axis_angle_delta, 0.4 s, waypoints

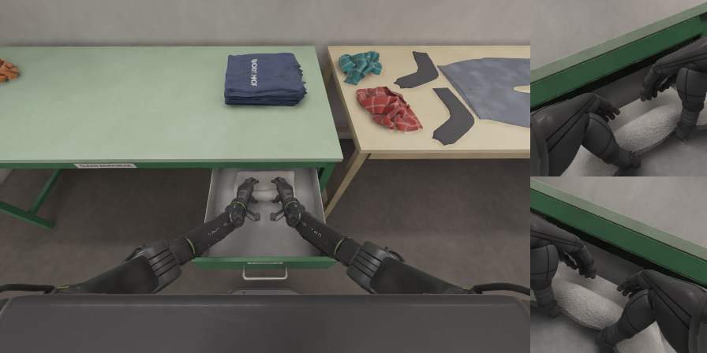R 539 -37 647, 43 38 -82, 88 0 47, 70, tips 14 -3 105, 18 80 106, 3 80 106, -11 81 102, -23 80 90. L 537 36 646, 43 -38 -82, -89 0 -46, 69, tips 13 1 105, 17 -81 106, 3 -80 106, -10 -81 102, -23 -80 90. Base. Head 0 57. Camera 120 0 1411, 54 0 -84, 0 -100 0

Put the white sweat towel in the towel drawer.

right position: 0.4 0.0 -0.1; rotation: -0.98 -0.16 0.09 0.1; gripper: 6.9; thumb: -0.5 0.3 -0.1; index: 0.0 0.0 0.0; middle: 0.0 0.0 0.0; ring: 0.0 0.0 0.0; little: 0.0 0.1 0.0
left position: 0.5 0.1 -0.1; rotation: 0.33 -0.94 0.13 0.5; gripper: 6.8; thumb: -0.5 -0.2 0.0; index: 0.0 0.1 0.0; middle: 0.0 0.0 0.0; ring: 0.0 0.0 0.0; little: 0.0 -0.1 0.0
base: -0.1 0.0 0.0
